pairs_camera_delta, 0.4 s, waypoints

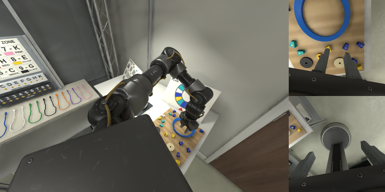R 268 338 207, 0 75 66, 39 61 -69, 110. L 264 218 638, 0 75 66, 32 62 -71, 34. Base. Head 67 41. Camera 722, 0 -75 -66

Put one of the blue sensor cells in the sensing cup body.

R: position x=+0 y=+0 z=+0 | L: position x=+32 y=+119 z=-15 rotation rx=+0.1 ry=+10.8 rz=+9.3 | base forward=+0 left=+0 turn_left=+0.0
